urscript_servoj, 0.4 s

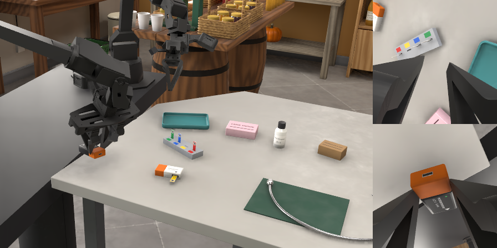R joints 37 10 106 22 77 -120, 285 -204 71, -38 18 -91, -50 -87 3, 29. L joints 47 13 91 17 52 55, 366 72 131, 11 -46 -88, -25 84 -48, 22. Camera 723 -1045 553, -25 88 -41, 96 29 4
servoj([0.6484, 0.1666, 1.8514, 0.3917, 1.3490, -2.0968]) # right
rq_move(142) # right
servoj([0.8206, 0.2185, 1.5881, 0.2965, 0.9155, 0.9664]) # left
rq_move(169) # left

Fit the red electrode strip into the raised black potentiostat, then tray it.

servoj([0.6878, 0.0644, 1.9212, 0.4083, 1.0928, -1.6100]) # right
rq_move(180) # right
servoj([0.9111, 0.4265, 1.3307, 0.0089, 0.9272, 0.6960]) # left
